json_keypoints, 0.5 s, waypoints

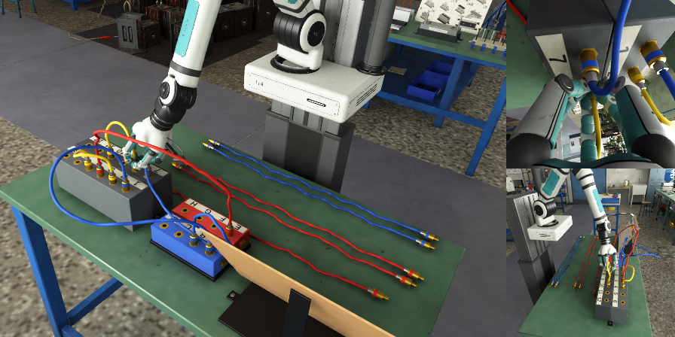R 512 -199 138, 19 -45 -87, 52 -71 48, 10, tips 0 -8 144, 10 4 143, 3 15 146, -13 8 146, -11 -6 146. Base. Camera 1144 564 798, -70 -44 -57, -57 82 6
{"arm": {"points": [489.0, -144.6, 243.0, 504.3, -188.2, 131.2, 519.8, -209.5, 145.7], "thumb": [0.0, -8.3, 144.3], "index": [10.1, 3.7, 143.1], "middle": [3.4, 14.8, 146.4], "ring": [-13.3, 7.9, 145.5], "little": [-10.7, -5.8, 145.7]}, "base": [0.0, 0.0, 0.000]}

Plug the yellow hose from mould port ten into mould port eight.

{"arm": {"points": [487.5, -146.1, 240.4, 497.7, -183.6, 124.3, 523.5, -217.8, 147.9], "thumb": [0.0, 16.4, 124.7], "index": [-23.8, 7.9, 112.6], "middle": [-15.0, -21.1, 111.8], "ring": [14.3, -20.3, 112.5], "little": [24.7, 8.4, 112.3]}, "base": [0.1, 0.0, 0.000]}
